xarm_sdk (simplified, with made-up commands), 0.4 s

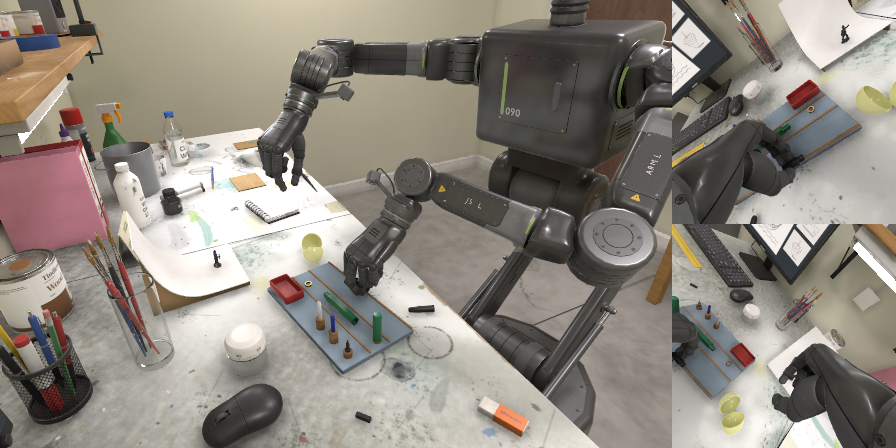R 549 -216 187, 0 0 -100, 97 26 0, 7, tips 15 31 124, 15 62 125, 7 44 74, -10 40 66, -21 39 60. L 508 -27 27, 0 -5 -100, -100 0 0, 8, tips 15 -34 124, 24 -56 125, 6 -57 126, -10 -41 62, -22 -40 56. Base. Camera 898 478 511, -48 -73 -48, -82 57 -4
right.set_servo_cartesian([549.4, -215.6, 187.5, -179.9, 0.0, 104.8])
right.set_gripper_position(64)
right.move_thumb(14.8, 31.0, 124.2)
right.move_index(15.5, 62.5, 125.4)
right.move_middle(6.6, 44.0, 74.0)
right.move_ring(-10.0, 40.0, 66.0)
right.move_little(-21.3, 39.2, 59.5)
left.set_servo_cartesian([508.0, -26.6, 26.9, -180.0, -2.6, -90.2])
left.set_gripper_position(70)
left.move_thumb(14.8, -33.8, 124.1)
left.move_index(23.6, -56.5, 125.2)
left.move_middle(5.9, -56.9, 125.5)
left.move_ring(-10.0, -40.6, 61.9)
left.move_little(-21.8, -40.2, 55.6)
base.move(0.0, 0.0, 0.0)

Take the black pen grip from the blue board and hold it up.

right.set_servo_cartesian([549.5, -215.6, 187.6, -179.9, 0.0, 104.8])
right.move_thumb(14.7, 30.9, 124.3)
right.move_index(15.3, 62.8, 125.4)
right.move_middle(6.6, 43.9, 74.0)
right.move_ring(-10.0, 40.0, 65.6)
right.move_little(-21.0, 39.3, 59.6)
left.set_servo_cartesian([507.6, -25.8, 22.7, -180.1, -2.5, -90.2])
left.set_gripper_position(0)
left.move_thumb(14.7, -37.9, 123.4)
left.move_index(23.6, -55.5, 125.2)
left.move_middle(5.9, -55.5, 125.1)
left.move_ring(-10.0, -40.6, 62.1)
left.move_little(-20.8, -39.3, 56.6)
base.move(0.0, 0.1, 0.0)
